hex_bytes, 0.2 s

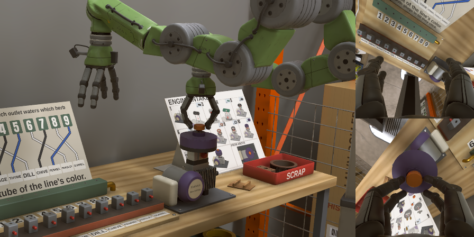R 87 402 1805, 1 100 0, -100 1 -2, 38, tips 18 -27 146, 18 27 146, -18 27 146, -18 -27 146. L -202 303 1615, 0 100 0, 30 0 95, 126, tips 18 74 147, 18 -74 147, -18 -74 147, -18 74 147. Base. Camera 635, 1 21 98, 100 -5 0

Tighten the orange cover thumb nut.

8158617FF7F47F2249B38800800800800800800800800800800800800800800800800800800000800800800800800800800800800800800800800800800
